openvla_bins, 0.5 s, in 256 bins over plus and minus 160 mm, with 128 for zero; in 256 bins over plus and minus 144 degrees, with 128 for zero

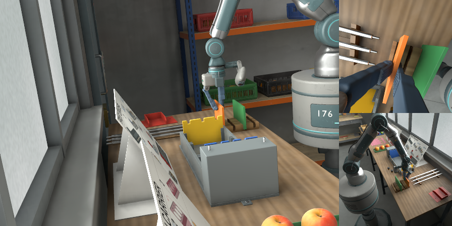R 205 -17 1674, 11 96 25, 99 -13 8, 7. Base. Camera 1343, -11 -96 -24

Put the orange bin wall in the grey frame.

108 82 56 130 151 134 1 128 128 128
